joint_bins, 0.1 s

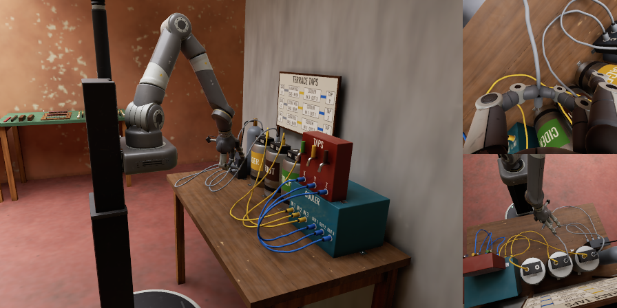R joints -44 27 -36 138 -89 -29 80, 468 127 197, 22 22 -95, 72 62 31, 0, tips 0 -14 158, 30 95 176, 0 7 160, -30 95 176. Torso joints 849. Base. Camera -150 -1258 696, 40 87 -28, 91 -41 2

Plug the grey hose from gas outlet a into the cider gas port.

138 118 123 128 128 117 141 0 128 130 127 128 128 128 128 126 126 128 128 128 128 128 128 128
